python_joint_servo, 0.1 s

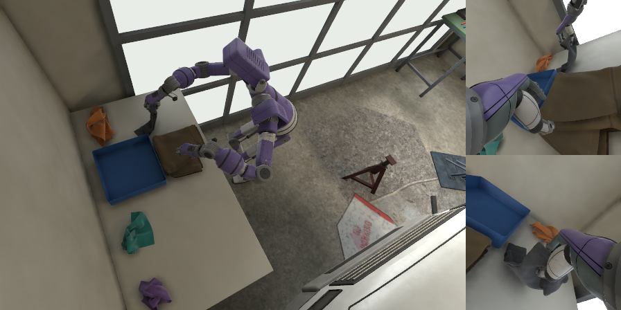R joints 96 25 -54 83 36 -72 36, 689 -81 135, 17 3 -99, 97 17 17, 10, tips 15 33 124, 21 57 125, 4 57 125, -13 54 122. L joints 75 72 -35 115 78 -58 6, 526 265 164, 15 -8 -99, -85 50 -17, 51, tips 15 -14 124, 21 -80 126, 4 -80 126, -12 -81 122. Torso joints 369. Base. Camera 601 943 1469, -22 -43 -87, -97 20 15
right.servo_j([1.671, 0.429, -0.942, 1.456, 0.622, -1.253, 0.627])
right.gripper.move(0.010)
right.move_thumb(0.015, 0.033, 0.124)
right.move_index(0.021, 0.057, 0.125)
right.move_middle(0.004, 0.057, 0.125)
right.move_ring(-0.013, 0.054, 0.122)
left.servo_j([1.305, 1.258, -0.605, 2.006, 1.363, -1.020, 0.099])
left.gripper.move(0.051)
left.move_thumb(0.015, -0.014, 0.124)
left.move_index(0.021, -0.080, 0.126)
left.move_middle(0.004, -0.080, 0.126)
left.move_ring(-0.012, -0.081, 0.122)
torso.move(0.369)
base.move(0.000, 0.000, 0.000)

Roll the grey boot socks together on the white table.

right.servo_j([1.764, 0.359, -0.924, 1.316, 0.678, -1.281, 0.557])
right.gripper.move(0.000)
right.move_thumb(0.016, 0.049, 0.119)
right.move_index(0.020, 0.047, 0.121)
right.move_middle(0.004, 0.053, 0.123)
right.move_ring(-0.013, 0.052, 0.122)
left.servo_j([1.305, 1.259, -0.604, 2.005, 1.365, -1.019, 0.098])
left.gripper.move(0.052)
left.move_thumb(0.015, -0.013, 0.124)
left.move_middle(0.004, -0.079, 0.125)
left.move_ring(-0.012, -0.080, 0.122)
